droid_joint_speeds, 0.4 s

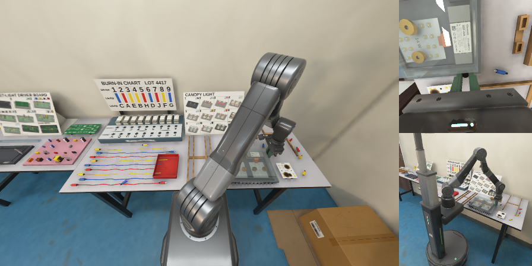R joints 45 49 85 0 46 46, 384 -410 56, 0 0 -100, 100 0 0, 14. Torso joints 465. Base. Head 0 45. Camera -87 -2 709, 71 0 -71, 0 -100 0

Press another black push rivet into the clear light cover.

[0.00, 0.05, 0.00, 0.00, -0.05, 0.00, 0.93, -0.001, 0.000, 0.000, 0.000, 0.00, 0.00]
